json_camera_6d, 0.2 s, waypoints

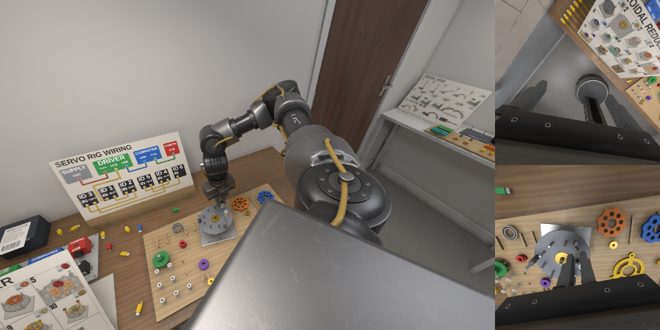R -103 146 775, 0 74 67, 83 -37 41, 12. L -588 338 90, 0 74 67, 50 -58 64, 110. Base. Head -60 42. Camera 757, 0 -74 -67
{"right": {"position": [-0.103, 0.146, 0.775], "rotation": [-0.557, -0.557, 0.616, 0.830, -0.374, 0.414], "gripper": 0.012}, "left": {"position": [-0.588, 0.338, 0.090], "rotation": [-0.866, -0.334, 0.372, 0.500, -0.579, 0.644], "gripper": 0.110}, "base": [0.000, 0.000, 0.000], "head": [-1.047, 0.732]}

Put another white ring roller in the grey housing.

{"right": {"position": [-0.103, 0.151, 0.780], "rotation": [-0.558, -0.556, 0.616, 0.830, -0.372, 0.416], "gripper": 0.008}, "left": {"position": [-0.588, 0.338, 0.090], "rotation": [-0.866, -0.334, 0.372, 0.500, -0.579, 0.644], "gripper": 0.110}, "base": [0.000, 0.000, 0.000], "head": [-1.046, 0.732]}
